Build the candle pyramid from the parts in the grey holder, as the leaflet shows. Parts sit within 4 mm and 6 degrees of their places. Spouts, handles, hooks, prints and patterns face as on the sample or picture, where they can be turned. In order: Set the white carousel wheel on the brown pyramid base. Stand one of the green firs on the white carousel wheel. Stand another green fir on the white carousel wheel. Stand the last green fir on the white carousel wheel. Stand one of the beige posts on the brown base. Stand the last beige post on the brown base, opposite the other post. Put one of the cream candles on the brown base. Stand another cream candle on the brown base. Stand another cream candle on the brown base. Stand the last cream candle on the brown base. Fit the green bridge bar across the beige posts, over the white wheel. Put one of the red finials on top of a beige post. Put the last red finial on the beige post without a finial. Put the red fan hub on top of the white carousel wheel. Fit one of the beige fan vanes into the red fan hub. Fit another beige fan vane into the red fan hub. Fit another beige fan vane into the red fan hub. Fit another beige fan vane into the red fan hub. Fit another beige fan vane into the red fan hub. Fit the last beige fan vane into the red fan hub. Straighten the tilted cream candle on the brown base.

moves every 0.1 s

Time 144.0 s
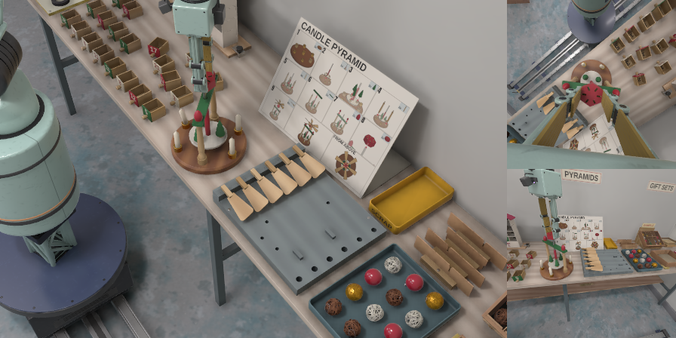C549 R471763555500600500517500598051e380604562

R500501500500500500509
hold
hold
hold
hold
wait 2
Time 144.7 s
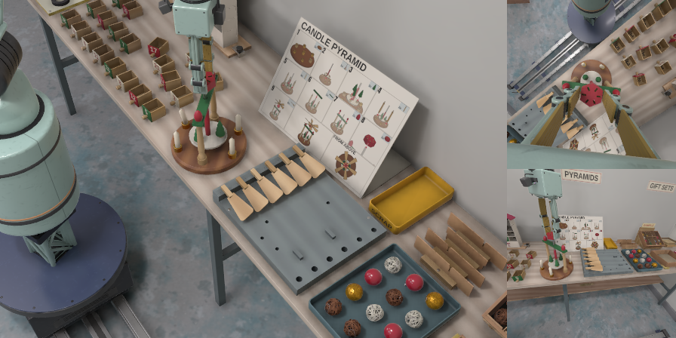C549 R471763555500600500517500598060e380604562

R500488499
R501477497
R503469487500502502500
R507471475500506504500
R512483459502512507500
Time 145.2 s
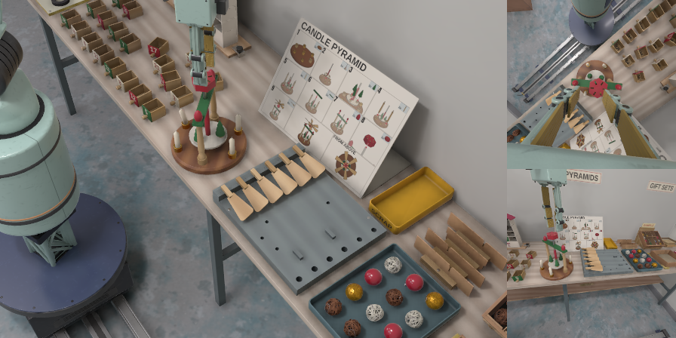C549 R473751547497600501523500597060e376603561

R514499448503517510500
R517517443504519512500
R515528445505521513500
R514537448505521512500
R513544452505521511500
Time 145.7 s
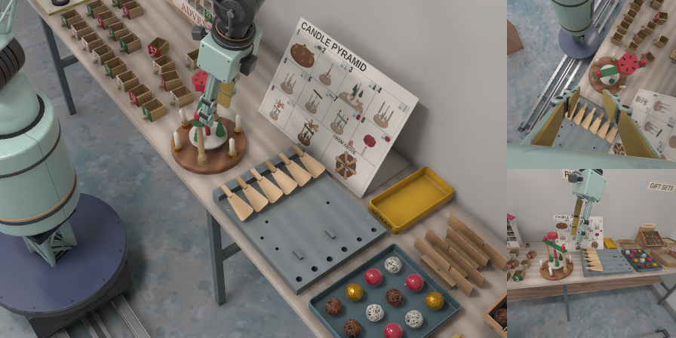C549 R481760523481597514553498585060e402614543

R510549458506521510500
R509554463507521509500
R508558470507519508500
R506559477505516506500
R504555485503509503500
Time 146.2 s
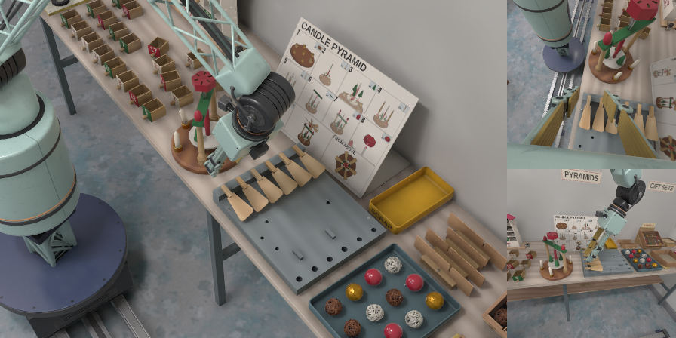C549 R486790504472589536580501560060e428636518

R502546492500504500500
R501531497
R500518500498500498500
R500508500
hold
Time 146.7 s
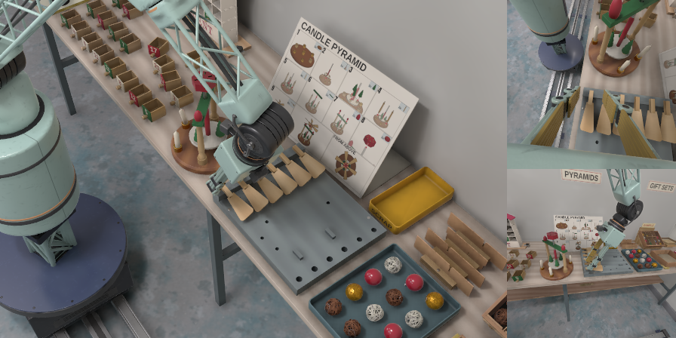C549 R486802503473589536581500559060e435644512

R500500500
hold
R500500500500500500460
R500501500500500500460
R500502500500500500460
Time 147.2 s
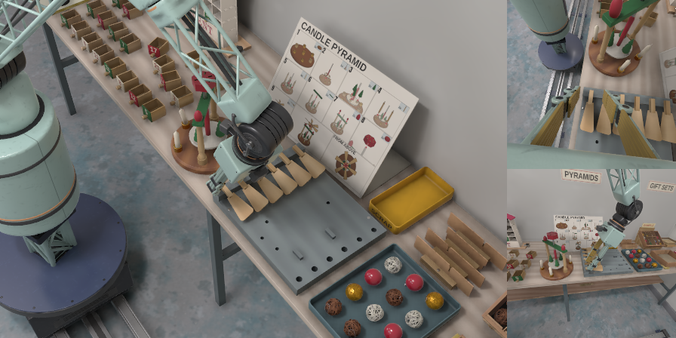C549 R486803503474590536581500559056e434644512

R500505500
R500507500500500500467
R500510500
R500510500
R500510500
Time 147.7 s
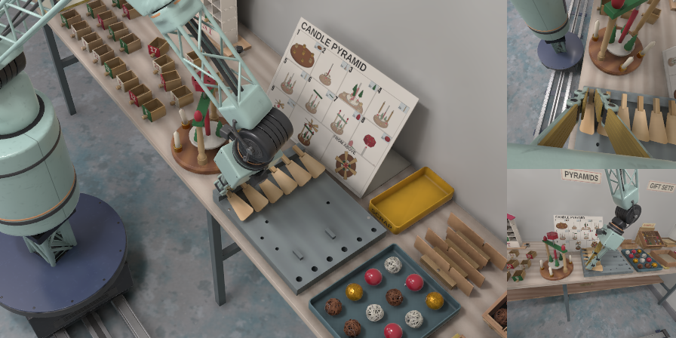C549 R486807503474589536581500559017e436646511

R500507500
hold
R500501500
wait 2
R500500500500500500483
hold
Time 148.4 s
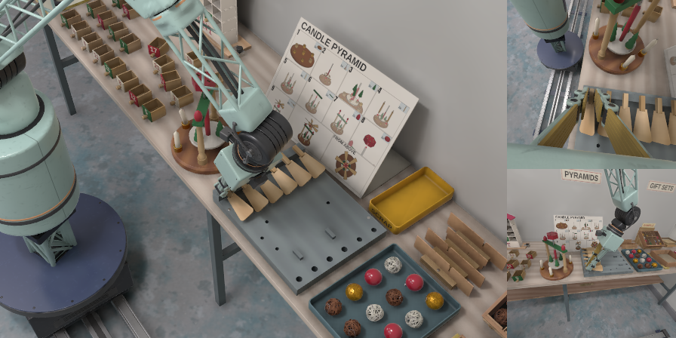C549 R486808503474590536581500559017e437647511

hold
hold
hold
hold
hold
hold
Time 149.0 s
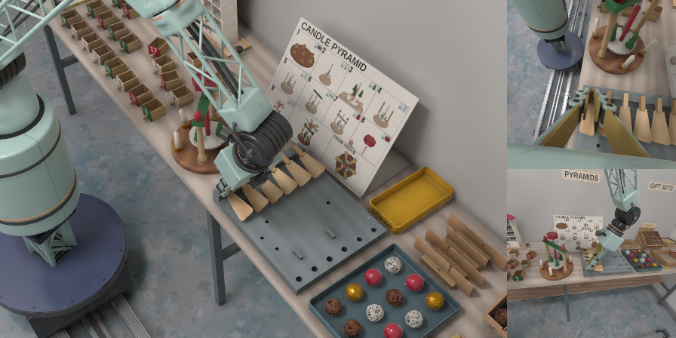C549 R486808503474590536581500559010e437647511

R500491500
R500481500
R500471501
R500466503
R499455508500497501500
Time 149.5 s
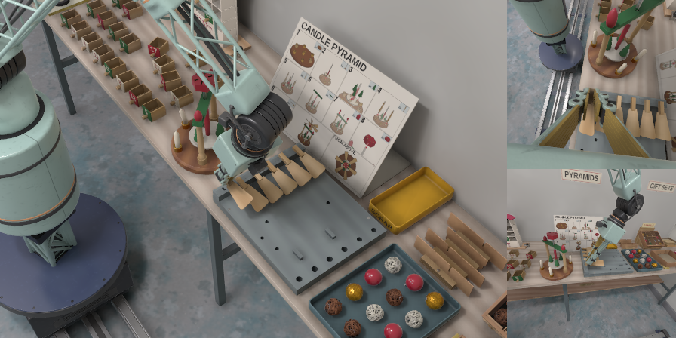C549 R486798503474590536581500559010e432641514

R498445513500495501500
R496442522500493501500
R495444529501492501500
R494448536501491501500
R494451541501491502500
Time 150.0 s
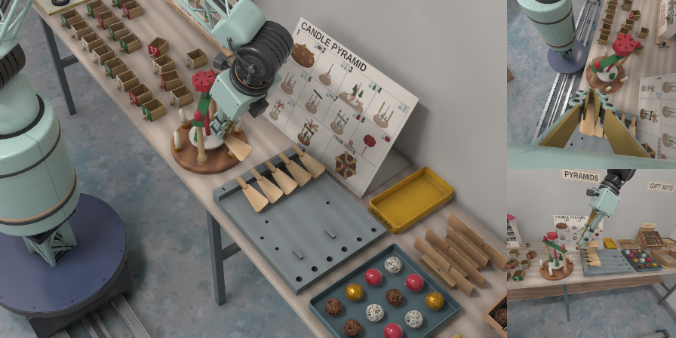C549 R484767517471591530572500569010e419626529

R493456546501492502500
R492461550501492502500
R491467552502494501500
R492475552502496501500
R494488541
